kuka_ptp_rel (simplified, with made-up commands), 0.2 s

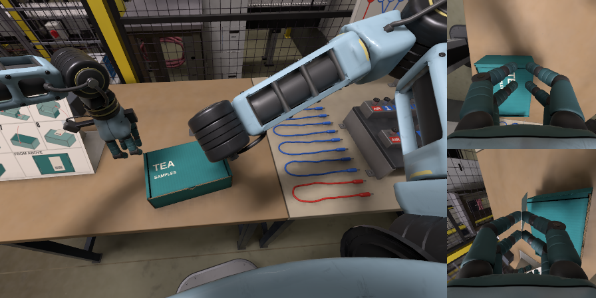R joints 113 31 -109 134 -119 88 118, 437 -90 195, 64 -12 -76, -73 18 -65, 0, tips 19 -5 131, 19 6 130, -19 6 130, -19 -6 130. L joints 115 33 -120 99 -71 73 59, 479 132 152, 0 0 -100, 100 2 0, 12, tips 19 14 131, 19 -14 131, -19 -14 131, -19 14 131. Torso joints 675. Base. Camera 124 -20 565, 56 -16 -81, -28 -96 0

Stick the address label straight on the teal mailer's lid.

R: PTP_REL {A1 0.13, A2 -6.25, A3 0.25, A4 -0.39, A5 -1.72, A6 -0.86, A7 -0.04}
L: GRIP(12.4)
